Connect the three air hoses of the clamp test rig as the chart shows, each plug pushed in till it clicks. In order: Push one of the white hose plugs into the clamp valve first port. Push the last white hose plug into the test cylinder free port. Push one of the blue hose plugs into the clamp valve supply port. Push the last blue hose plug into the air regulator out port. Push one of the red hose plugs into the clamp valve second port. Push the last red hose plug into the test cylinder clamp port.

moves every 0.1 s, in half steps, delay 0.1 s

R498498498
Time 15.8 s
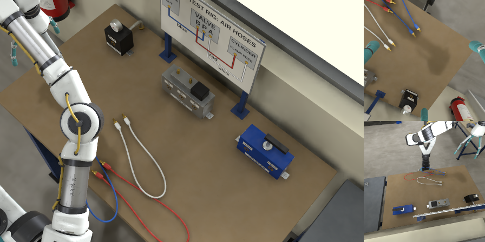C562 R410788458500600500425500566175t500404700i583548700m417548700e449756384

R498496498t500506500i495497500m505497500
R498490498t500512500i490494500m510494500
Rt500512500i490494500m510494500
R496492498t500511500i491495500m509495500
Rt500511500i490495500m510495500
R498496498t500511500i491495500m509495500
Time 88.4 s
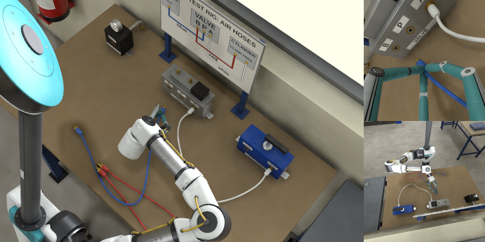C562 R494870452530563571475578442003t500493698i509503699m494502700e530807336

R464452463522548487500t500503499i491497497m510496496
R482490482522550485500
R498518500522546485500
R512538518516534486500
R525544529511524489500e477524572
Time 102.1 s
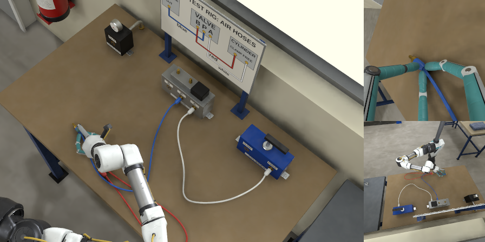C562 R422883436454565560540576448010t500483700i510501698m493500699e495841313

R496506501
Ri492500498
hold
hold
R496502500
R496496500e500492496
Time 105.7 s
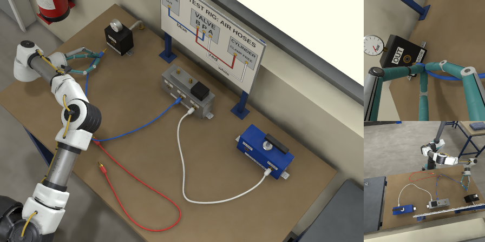C562 R430873516575544550464590475004t500491698i510502699m494502700e435813417

Ri492499498
hold
hold
hold
hold
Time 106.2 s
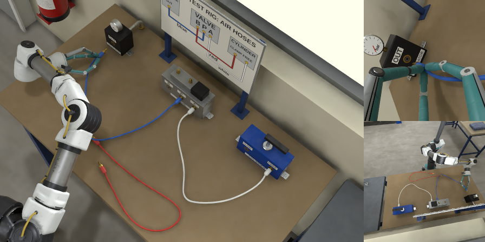C562 R430873516574544550464590475004t500492699i510502699m494502700e435813417

hold
R499496506502504500500
R501496512502508498500
R505494521502514498500
R509494527504516497500
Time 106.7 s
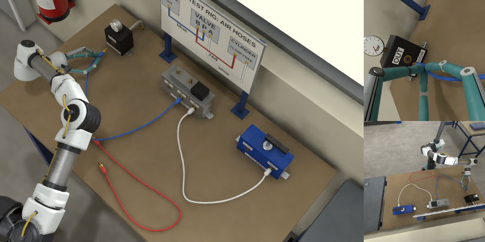C562 R430873517575544549463590476004t500492699i510502699m494502700e433814417

R513492528504514497500
R515496526
R515496522
R516496518
R512496514
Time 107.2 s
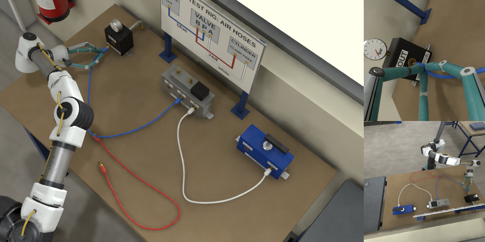C562 R434872522580542543463591480004t500492699i510502699m494502700e428817421

R509496511500500500500
hold
hold
hold
R498498500
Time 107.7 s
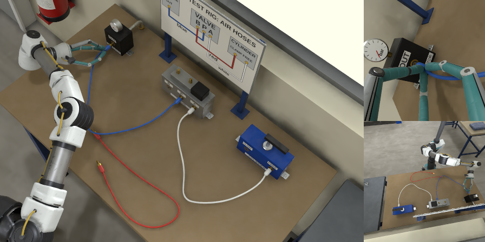C562 R436872524580542543463591480004t500492699i510502699m494502700e428818421

hold
hold
hold
hold
hold
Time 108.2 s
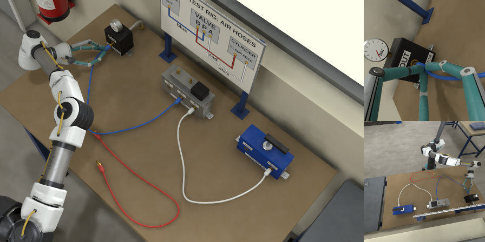C562 R436872524580542544463591480004t500492699i510502699m494502700e428818421

hold
R500498500502498498500t500503499i491498497m510495496
R502500502503496494500t500504498i489497496m512495495
R506502503508488487500e511496495
R508504501513478479500t500503499i489497497
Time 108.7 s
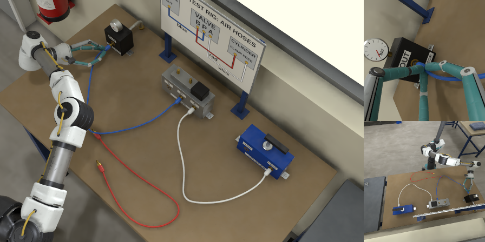C562 R436872524580540545465592481002t500493698i509502699m495502700e428818421

R512504501517472476500
R514506502517472476500
R517504506512478481500
R515502508
R517496512m512494495
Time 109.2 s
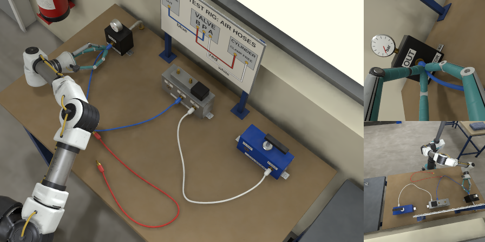C562 R437872525575524561481597485002t500493698i509503699m495502700e434815418

R520496517t500504499i487496496m513493495
R524498519t500505498i486495495m514492494
R526496521t500506498i484494495m516491493
R522498519t500503499i487495497m513493495
Rt500501500i489497498m511494496
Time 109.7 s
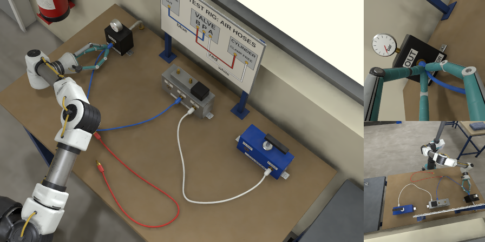C562 R438872527575523562482597485001t500494697i510503698m496502699e434816418

hold
Rt500503499i487496497m512493495
Rt500504499i486495497m513492495
Rt500505498i484494496m515492494
Rt500502499i488496498m510494496
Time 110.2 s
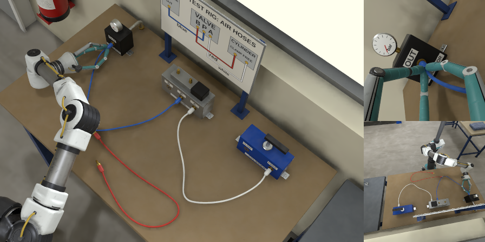C562 R438872527575523562482597485002t500494697i511503697m496502699e434816418

hold
Rm511494496
Rt500503499i486495497m512493495
Rt500504499i485495497m514492495
Rt500506498i484494496m515491494
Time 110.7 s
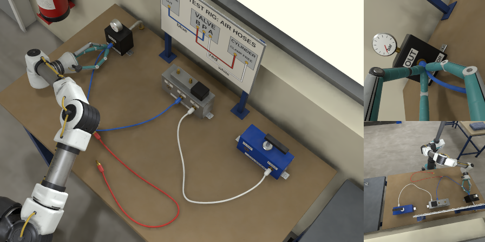C562 R438872527575523562482597485002t500494697i510503697m496502699e434816418

Rt500507498i482493496m516491493
Rt500505498i484494496m515492494
Rt500501500i489496499m510494497
hold
Rt500502500i488496498m511494496
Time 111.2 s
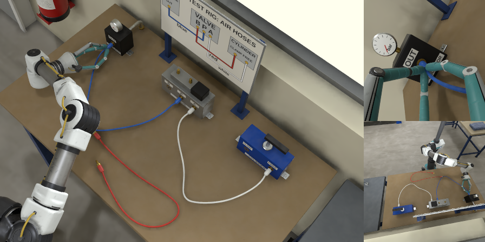C562 R438872527575523562482597485002t500494697i511503697m496502699e434816418

Rt500504499i486495498m512493495
R521498513t500502499i488496498m511494496
R519498510t500495500i496501500m501499498
R515498508t500487502i505506502m489506500
R509498505t500484502i509508502m485509500
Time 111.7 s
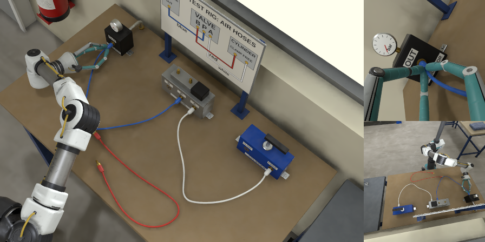C562 R438872527575523562482597485003t500493697i510503697m495502699e434816418

R502498500i512509504m486509501
R491498493500498502500i510507502m493504500
R480482483498496504500i502502500m498501500
R476466479491492509500i499499500
R479448475484488516500
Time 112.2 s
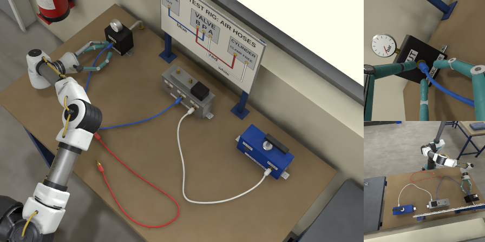C562 R438871526574524563482597485035t500477699i522513699m480512699e436814417

R479432471479482522500
R485422456477474523500
R492432437475464523500e600444410
R503448408478456517500
R515468377482446514500
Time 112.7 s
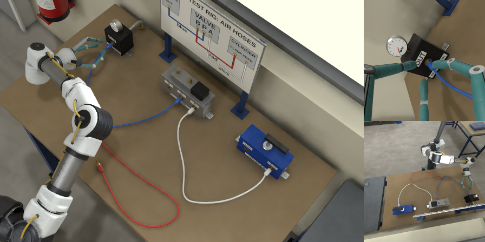C562 R435860518558544569472590466034t500477699i520512700m480511699e452802401

R522486356487440508500
R527498342489436507500e659520302
R528502338489434505500e645542286
R528504336490432503500e625562274
R526504338488432503500
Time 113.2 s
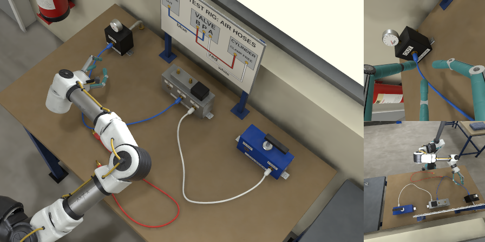C562 R438859490523553582486585449034t500477699i520512700m480512699e483805361

R526506340488432501500
R527502344490432501500
R527500346490432501500
R529500348490432499500
R526500350490432499500
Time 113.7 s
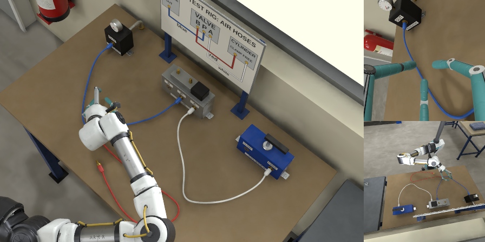C562 R441860457485560578512580441034t500477699i520512700m480512699e494828319

R526504356492434497500
R523510366492438497500
R518524389494448497500
R512542421494462499500
R506550452496476500500
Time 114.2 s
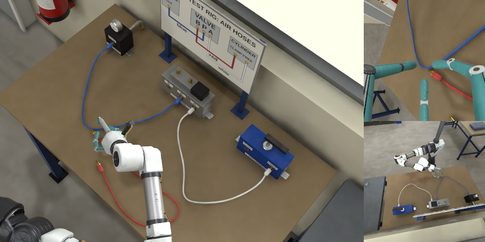C562 R445863429456564563538577448034t500477699i520512700m480512699e491843298

R503548476
R499536490
hold
hold
hold
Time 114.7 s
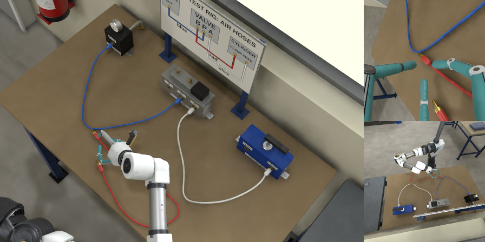C562 R445871424452565559541576450034t500477699i520512700m480512699e490845295

hold
R494502503t500502500i498499500m501499500
R491508511498498500500t500501500m502499500
R483516522t500506498i492496497m507496498
R478524532498496500500t500503500i498499500m503499500
R476528531t500502499i497498499m503499499
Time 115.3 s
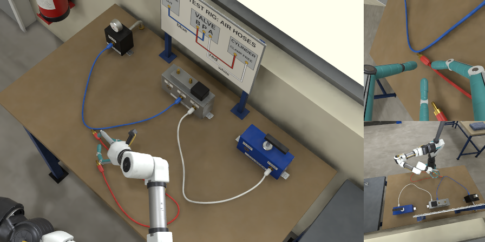C562 R444873426451565558542576450024t500481698i515509698m484509698e491844299

R477532525t500499501i502501501m499501501
R484530518t500501500i498499500m502499500
R487528510t500505499i494496498m506496498
R491520505t500502501i497499501m502499501
R494514503t500502501i498499501m501499501
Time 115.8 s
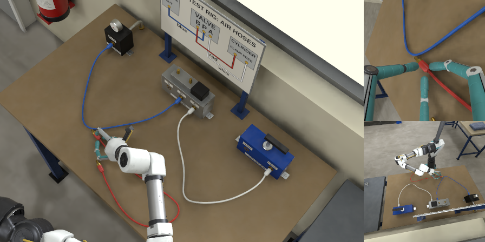C562 R440880431451566557543575450016t500484698i512507698m488507697e492843303

R496512501t500502501i499499502m501499502
R496512500t500505500i496498500m503498500
R496512500t500505500i496498500m504498500
R498510498t500499500i495498500m504498500
R496510500t500501499i499501500m500501500
